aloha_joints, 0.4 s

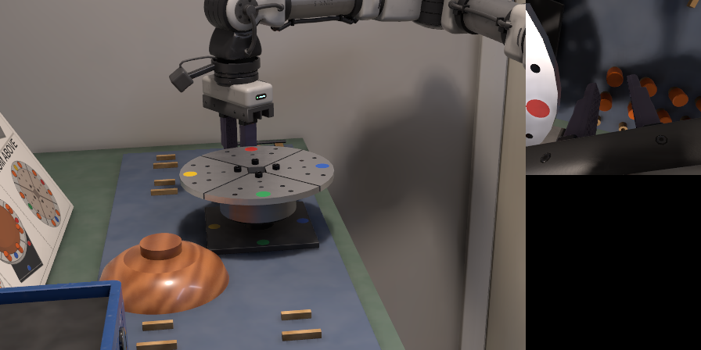R joints 72 95 -86 108 -84 92 -5, 695 -145 61, 0 0 -100, 66 -75 0, 32. Torso joints 572. Camera 589 959 446, 6 -94 -35, -100 -6 -3
[1.255, 1.657, -1.500, 1.885, -1.468, 1.610, -0.089, 0.29, 0.572]

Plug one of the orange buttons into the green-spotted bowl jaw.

[1.254, 1.615, -1.524, 1.888, -1.515, 1.599, -0.088, 0.29, 0.571]
